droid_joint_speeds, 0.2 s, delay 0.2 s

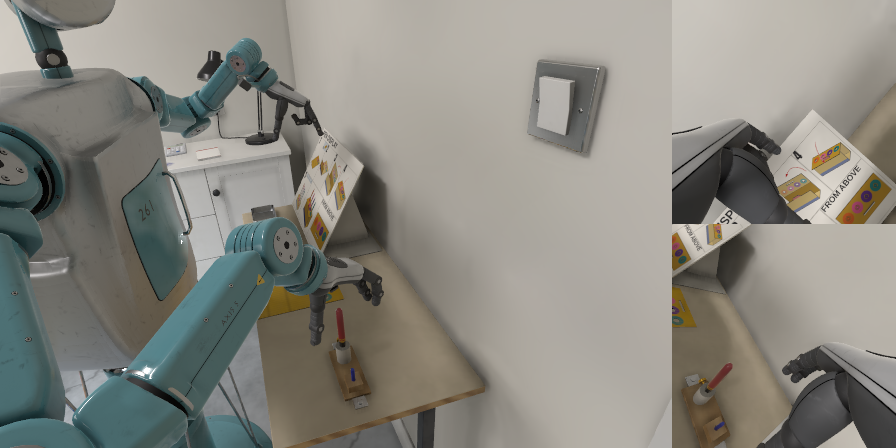R joints 42 55 -50 130 43 -65 30, 431 -167 932, 6 4 -100, 83 56 8, 96, tips 15 -12 123, 24 105 124, 6 106 125. L joints 8 69 24 134 69 -93 33, 390 381 1080, 0 0 -100, -100 0 0, 72, tips 15 12 123, 15 -105 124, 6 -43 74. Torso joints 323. Base. Camera 401 -644 1353, 6 88 -47, 99 -11 -8

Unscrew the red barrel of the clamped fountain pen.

[-0.05, -0.27, -0.04, 0.08, -0.47, -0.41, 0.50, 0.15, 0.000, 0.056, 0.005, 0.000, -0.054, 0.001, 0.000, -0.051, 0.000, -0.02, -0.04, -0.16, 0.14, -0.10, 0.13, 0.02, 0.43, 0.000, -0.051, 0.000, 0.000, 0.054, -0.018, 0.000, 0.000, 0.000, 0.000, 0.000, 0.000, 0.00]
